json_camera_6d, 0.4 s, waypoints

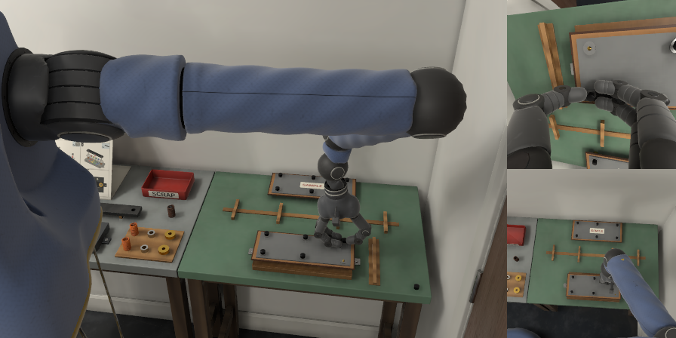R 252 206 1519, 20 81 55, -95 1 32, 12, tips 0 -19 159, 15 13 159, -15 17 161. Base. Camera 1909, -3 -82 -57
{"arm": {"position": [0.252, 0.206, 1.519], "rotation": [-0.255, 0.586, -0.769, -0.947, 0.012, 0.322], "gripper": 0.012, "thumb": [0.000, -0.019, 0.159], "index": [0.015, 0.013, 0.159], "middle": [-0.015, 0.017, 0.161]}, "base": [0.000, 0.000, 0.000]}

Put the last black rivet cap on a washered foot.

{"arm": {"position": [0.252, 0.200, 1.515], "rotation": [-0.255, 0.586, -0.769, -0.947, 0.012, 0.322], "gripper": 0.014, "thumb": [0.000, -0.020, 0.159], "index": [0.015, 0.016, 0.160], "middle": [-0.015, 0.018, 0.161]}, "base": [0.000, 0.000, 0.000]}
